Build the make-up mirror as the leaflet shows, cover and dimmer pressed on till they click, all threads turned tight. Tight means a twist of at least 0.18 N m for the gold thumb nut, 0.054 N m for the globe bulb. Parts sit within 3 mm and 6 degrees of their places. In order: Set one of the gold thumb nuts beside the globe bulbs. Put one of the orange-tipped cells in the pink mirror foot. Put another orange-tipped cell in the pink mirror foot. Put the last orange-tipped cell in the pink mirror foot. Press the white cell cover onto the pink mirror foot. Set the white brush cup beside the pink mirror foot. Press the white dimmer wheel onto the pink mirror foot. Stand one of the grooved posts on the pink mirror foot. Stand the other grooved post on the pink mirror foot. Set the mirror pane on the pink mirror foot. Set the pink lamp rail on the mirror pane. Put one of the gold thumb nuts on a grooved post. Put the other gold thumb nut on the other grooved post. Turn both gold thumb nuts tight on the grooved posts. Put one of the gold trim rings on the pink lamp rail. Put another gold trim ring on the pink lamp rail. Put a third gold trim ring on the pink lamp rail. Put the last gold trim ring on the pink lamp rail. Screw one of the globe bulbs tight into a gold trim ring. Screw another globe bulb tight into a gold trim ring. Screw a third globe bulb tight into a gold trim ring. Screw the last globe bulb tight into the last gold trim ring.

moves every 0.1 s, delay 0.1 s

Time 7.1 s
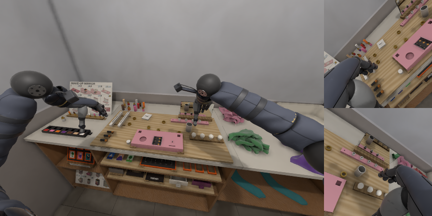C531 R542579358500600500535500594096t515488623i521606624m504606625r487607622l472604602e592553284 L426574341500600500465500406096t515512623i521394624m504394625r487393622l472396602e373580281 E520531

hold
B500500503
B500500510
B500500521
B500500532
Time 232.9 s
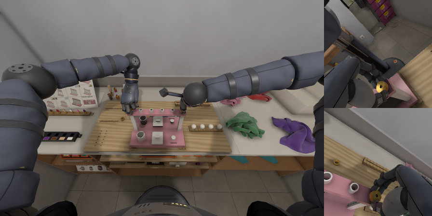C548 R526604338499600500523500597015t510532623i525560625m507563625r490541558l479540553e595527300 L459604339501600500516500599015t520468624i524436625m505441624r491460558l479460553e412543310 E500548

R501500499500473500500i497491497 L497499499500472501500
R502499499500473500500e523502485 L497499500500473501500e486501492
R501499500500486500500t510526490i497489496r500501499l500501499 L498499499500486500500t496477491r500499499l500499499
hold
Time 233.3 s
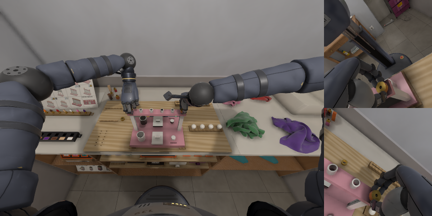C548 R526604338500600501497499600015t515532624i524562625m505562625r490542557l478541551e602528296 L459604339500600500490500599016t515468624i524437625m506439625r490459557l479459552e408544308 E500548

Rt506524490m500488494 L498500500
Rt505522492i498489496m500489495 Lt499480493i498512496m500508497r500499499
Rt502510497i499495498m500495498 Lt499491497i499506498m500504498
Rt500499500i500501500m500501500 L498500499500499501500t500501500i500499500m500499500r500500501
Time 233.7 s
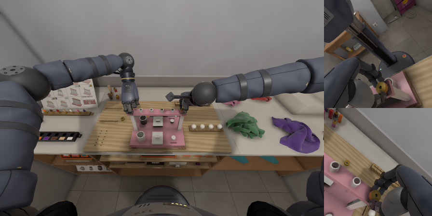C548 R526604338499600500495500600015t515532624i524562625m505562625r490543556l478542550e602528296 L459604339500600500488500599016t515469624i524437625m506439625r490458556l478458551e408544308 E500548

R499500500500499499500t500498500i500502500m500502500 Lt500502500i500498500m500498500r500501501
R499500500500498500500t501498500i500503500m500503500 L499499500500498500500t500502500i500497500m500497500
R500500499500490500500t501497500i500504500m500504500 L499500500500491500500t500503500i500496500m500497500
R500500499500480500500t501497500 L500500500500483500500m500497500
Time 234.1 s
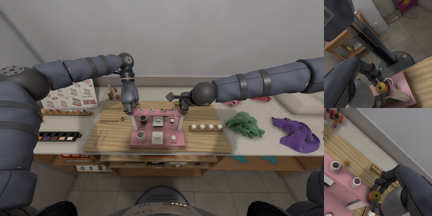C548 R526604338500600500493500600022t515529624i524565625m505565625r490543556l478542550e602528296 L458603339500600500485500599022t514472624i524434625m506436625r490459557l478458551e407544308 E500548

R500500499500475500500t500497500r500499502l500499501 L500500499500480500500m500497500
R500500499500475500500m501501500l501498503 L500500499500480500500r500500502l500501501e486498492
R500499500500482500500r500498506l501498505 L500500500500486500500m500498500l500501504
R500499500r500499504l500499503 Lt501501500r500501505l500501503
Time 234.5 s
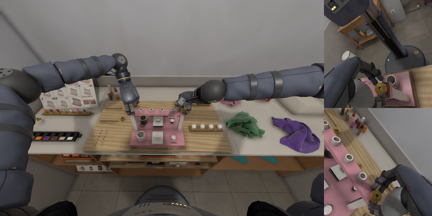C548 R526604338500600500457500590027t515526624i524568625m506568625r490541559l479540554e609530291 L458604339499600500457500590027t514474624i524432625m506433625r490459558l478459553e402544305 E500548

Rl500499505 Ll501501505
Rr500500502 Ll500500503
Rt500501500i500499500m500499500r500500505l501500504 Li499502500m500501500r500500505l501501505
Rt500504500i500496500m500496500 Lt500497500i499505500m500504500
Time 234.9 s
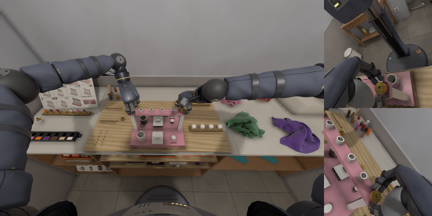C548 R526604338500600500456500590027t515525624i524568625m506568625r490540563l478539558e610530290 L458604339499600500457500590028t515475624i524432625m506432625r490460563l478460557e402544305 E500548

Li500505500m500504500
Rt500504500i500496500m501496500 Lt500497501i500505500m500504500
Rt500503500i500496500m501499500 L501500500t500497501m500504500
R501500500t500505499i499498500m500497499r500500499 Lt500496500i500501500m500501500
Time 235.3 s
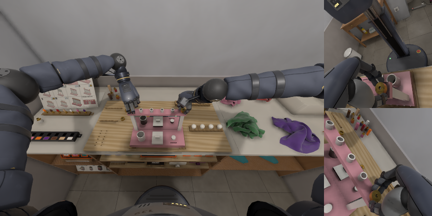C548 R526604338500600500456500590020t515529624i524563625m507565625r490541566l479539560e610530290 L458603339500600500457500590020t515472625i524437626m506437625r490460566l479461560e402544305 E500548

R501500500500501500500t501517495i498493498m499492497r500500497l500500497 Lt500497499i500503499l500500499
R500500500500509500500t503527489i498488495m499486494e495496504 L500500500500508500500t501485495i499508497m500506497r500499498l500500498
R500500500500519500500t503527489i498486495r500500497 L500500500500519500500t502475491i498514496m500512495r500500497l500500497
R500500500500526500500t502523491i498488496r500500497l501501498 L500500500500527500500t503470488i497516494m499514494r500500497
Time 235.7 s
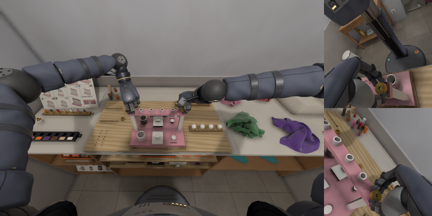C548 R526604338500600500469500595015t516533623i524562625m506564625r490541563l479539557e608529292 L459604339500600500469500595017t516470624i524438625m506438625r490460565l479461558e404544307 E500548

R501500501500530500500t501519494i498491497m499487495l501501498 L500499500500530500500r500500497l501500497
R501500501500530500500t503522492i498490497m499485494r500500497l501501498e476494516 L500499500500530500500t501470488i497518493r500500497e519497507
R502500500500529499500t506525490i498490496m499483493l500500498 L500499500500529501500t500471488r500500497l501499498
R503500500500521499500t509528489m499482492r499500497l500500498 L499499499500520501500t497474489i497517494r500500497l500500498
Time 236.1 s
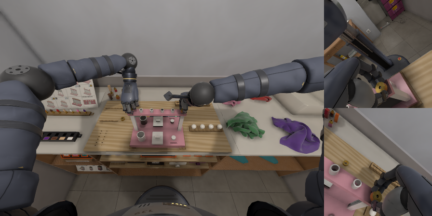C548 R525604338499600500505500600015t511532623i524559624m506565626r491541560l479540555e601528297 L459604339501600500506500600014t520468624i524438626m504440624r491460561l479461555e410544309 E500548

Rt510526489m499483492l500500498 L499499499500509501500t495477491i497516495m502509496l500500498
Rt510526490i498491497m500485493r500501498l500500498 Lt493479492i497514495m502507497r500499497l500500498
Rt511525490l500501498 Lt492482493i498513495m502506497l500499498
Rt510523491m500486494r500501499 Lt493486495i498511496m501504498
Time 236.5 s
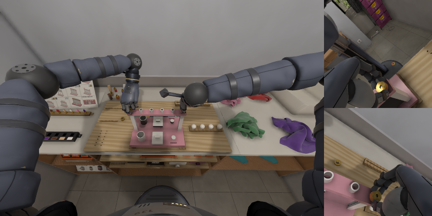C548 R526604338500600501518499598014t511532623i525560624m506563625r490541557l478541551e596527300 L459604339500600500519500598014t520468624i525437626m505441624r491459557l479460552e413544310 E500548

Rt504511497i498496499m499494498l500500501 Lt496493498i499505499m500502499r500501500l501500500
Rt499500500i499500500m499500500r500499501 Lt501500500i499500500m499500500r500501501l500501501
R502499500t499498500i500501500m500502500 L498498500t501501500i500498500m500498500
R502499500t500497500i500503500m500503500 L498498500501499500500t501502500i500497500m500497500r500500501
R501493502t501497500i500503500m500504500 L498493501501498500500t500503500i500496500m500496500e498492498
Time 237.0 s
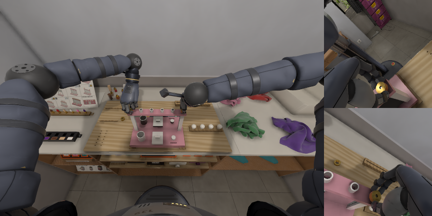C548 R526604338500600501518499598018t510530624i525562625m505565626r490541558l478541553e596527300 L459604339500600500520500598018t521470624i524436626m504440625r491460558l479461553e413544310 E500548

R501485504499498500500t502490500i500510500m500509500r500500502l500500502 L496486502500497500500t498509500i500491500m501490500r500500502l500500502e500482497
R504486518499487500500t503489501i499512500m501509500l500500503 L486485511500487500500t496511500i500489500m501484500r499500503l500500503e496485496
R508494537500473501500t503491501m501507500r500501504l500500503 L473491523500474500500t496509500m502489500r500501503l501501503e488498494
R510508543500464501500t503496500r500500504l500500503 L465502530500465499500t496504500i499497499r500500502l501501503e484509495
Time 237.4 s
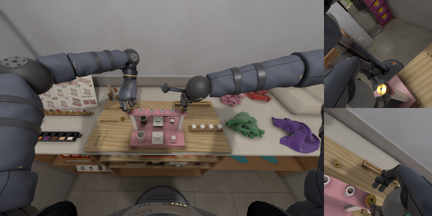C548 R527599342500600500511500599036t512521624i525572625m505573625r490540560l478541554e599526298 L456599341500600500511500599036t519478624i524427626m505428625r491460560l478461555e412539309 E500548

R507521536501460501500r500500504 L465512531500462499500m501500500r500500502l500500502e484512494
R503533522501461501500l500500502 L470521525500463500500r500500502l500500502
R501540509502463501500r500500503l501498502 L476526519500465500500r500500502
R499543501502465501500e502521504 L481530514500467499500r500500502l500500502
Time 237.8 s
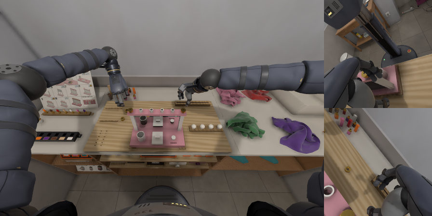C548 R529609356499600499452500588044t515518624i524576625m506576626r490541564l478540558e607536295 L441605354500600500453500588044t515482624i523424625m506423625r491461564l479462558e404546306 E500548

R498543497501468501500l501499501 L485531512500470499500
R497542496501471501500e500536506 L487532511500472500500r499499501l500499501
R496544495501471501500 L488535510501471500500
R497548493501469500500e500565500 L488540510501468500500
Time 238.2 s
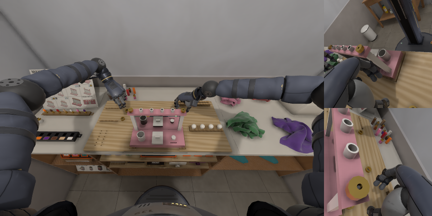C548 R528627355498600500418498557044t515518624i524576625m506576626r490540566l479539559e607550297 L434618360501600500419501559044t515482624i523424625m506423625r490460565l478461560e398554303 E500548

R497545493502472500500e496564498 L488543510500466499500
R500536495501482501500e494540499 L487547510500466499500
R499523498501491501500e494519501 L488544509500470499500
R499510499e497507501 L492535505500480500500
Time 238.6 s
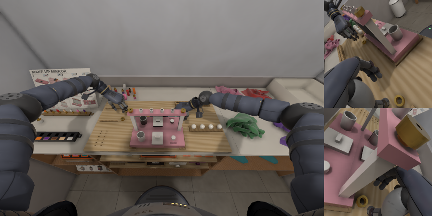C548 R527644353497600500404497528044t515518624i524576625m506576626r490540566l479539559e605569297 L429637364502600499401502513044t515482624i523424625m506423625r490460566l478461560e392563299 E500548

Re499503500 L497522502501490500500
R501500500 L500510500
hold
hold
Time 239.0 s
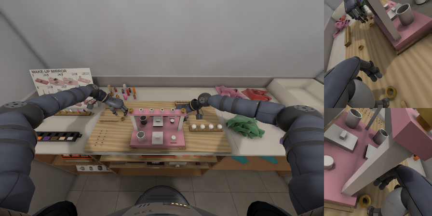C548 R527646353497600501404497526044t515518624i524576625m506576626r490540566l479539559e605570297 L428645365502600500400502500044t515482624i523424625m506423625r490460566l478461560e392566298 E500548

hold
R500507500500500499500
R501514500
R501521499
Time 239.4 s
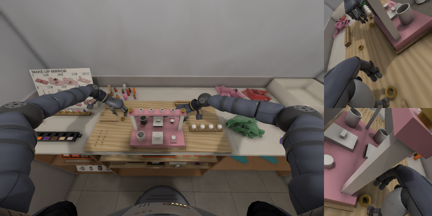C548 R527647353498600501404498526044t515518624i524576625m506576626r490540566l479539559e604570297 L428645365502600500400502500044t515482624i523424625m506423625r490460566l478461560e392566298 E500548

R501523500
R500519499
R500512500500500500500
R500506500
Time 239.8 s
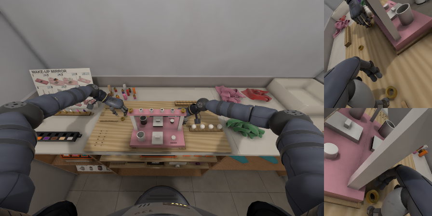C548 R528656353498600501404498526044t515518624i524576625m506576626r490540566l479539559e602576297 L428645365502600500400502500044t515482624i523424625m506423625r490460566l478461560e392566298 E500548

R500502500
hold
hold
Rt500508501i500492501m500491500
Rt500512501i500489501m500488500
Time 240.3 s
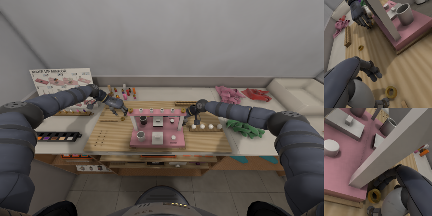C548 R528657353498600501403498526044t515518624i524576625m506576626r490540566l479539559e602577297 L428645365502600500400502500044t515482624i523424625m506423625r490460566l478461560e392566298 E500548

Rt500502500i499499500m500499499
Rt501509498i499496498m500496498r500500498l500500499
Rt501514497i499493498m500493498r500500497l500500497
Rt501516496i499490498m500490498
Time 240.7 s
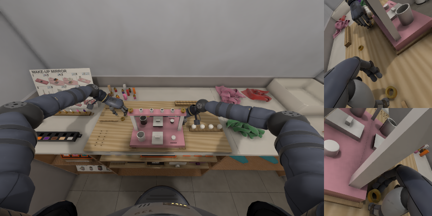C548 R528657353498600501403498526025t515528624i523568625m506568624r491540565l479539559e602577297 L428645365502600500400502500044t515482624i523424625m506423625r490460566l478461560e392566298 E500548

Rr500500497l501500497
Rr499500497
R500495500l501501498
R500486500500501500500r500500497l500500498
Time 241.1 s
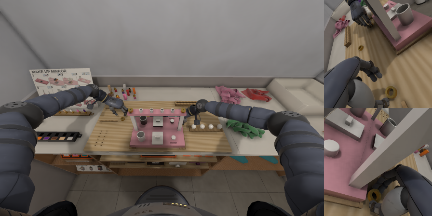C548 R528657353498600501403498526022t515529624i523566625m506565625r490540562l479539555e602577297 L428645365502600500400502500044t515482624i523424625m506423625r490460566l478461560e392566298 E500548

R499471502500505500500e507478502
R499454504500510500500r500501497l500500498e510466502
R498442505500514499500e511457501
R497438505500516500500e508457500
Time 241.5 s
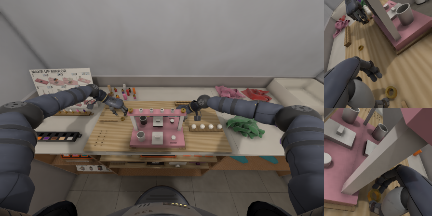C548 R527645354498600501406498533022t515529624i523566625m506565625r490540559l479539553e605568297 L428645365502600500400502500044t515482624i523424625m506423625r490460566l478461560e392566298 E500548

R497437506500517500500r500501498l500501499
R498436506500517500500
R496438503499518500500
R493437499499519500500r499501499l500501499e499461496
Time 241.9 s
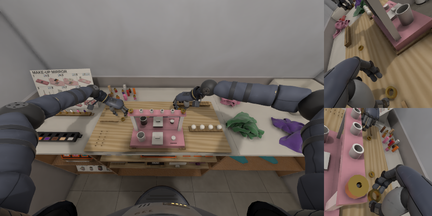C548 R526620357499600502416498555022t515529624i523566625m506565625r490542557l478540552e608552296 L428646365502600500400502500044t515482624i523424625m506423625r490460566l478461560e392567298 E500548

R487444488500520500500
R479457472500521500500
R474476463500520500500
R475496461500516500500
